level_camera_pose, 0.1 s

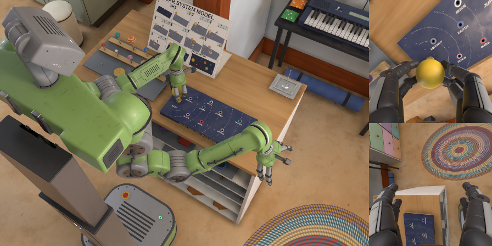R 298 1184 537, 42 91 4, -56 29 -78, 126, tips 18 -74 147, 18 74 147, -18 74 147, -18 -74 147. L -73 1306 963, 0 100 0, 32 0 -95, 41, tips 19 28 146, 18 -29 146, -18 -29 146, -18 28 146. Base. Camera 2260, -3 85 52, 100 3 0
R574796384542591504444529422126t500500500i500500500m500500500r500500500 L482827491500600500532500405041t500500500i500500500m500500500r500500500 B500500500

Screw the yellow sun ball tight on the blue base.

L482826491500600500513500401026t499490498i500513497m500513496r500486497
